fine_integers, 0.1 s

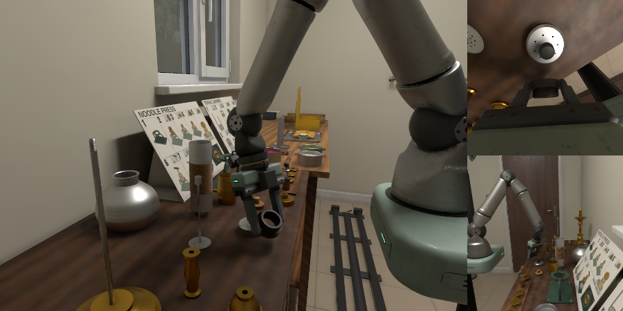R 366 107 53, -29 16 -94, -59 -80 5, 58. Base. Camera 272 661 350, 29 -92 -26, -95 -30 1
36554,10737,5257,-28871,9607,5115,5842,0,0,0

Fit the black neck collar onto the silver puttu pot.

36625,12176,6120,-29320,10984,3339,4843,-1,-4,0
